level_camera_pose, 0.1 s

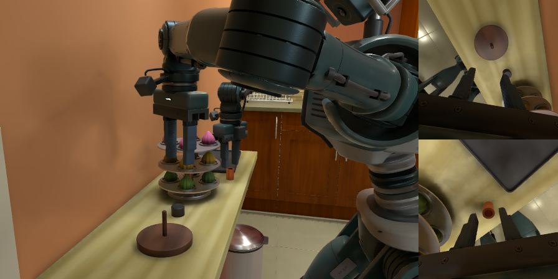R 65 274 944, 1 100 0, 67 -1 74, 38. L -55 158 591, -1 100 1, -66 -2 75, 46. Base. Camera 1188, 0 21 98, 100 -1 0
R516569486501600500567499574038 L486540398499600501434498575046 B500500500

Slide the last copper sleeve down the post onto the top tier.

R516570486501600500567499574038
